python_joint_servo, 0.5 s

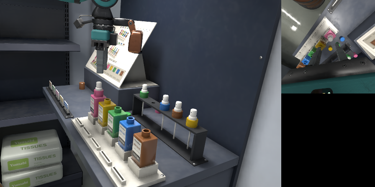R joints -2 -1 96 0 85 14, 646 25 1009, 0 0 -100, 20 98 0, 46. Camera 650 -708 1165, 17 94 -31, 99 -15 9
arm.servo_j([-0.040, -0.019, 1.673, 0.004, 1.486, 0.241])
arm.gripper.move(0.046)

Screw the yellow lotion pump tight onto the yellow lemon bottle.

arm.servo_j([0.082, 0.118, 1.502, -0.003, 1.516, -0.524])
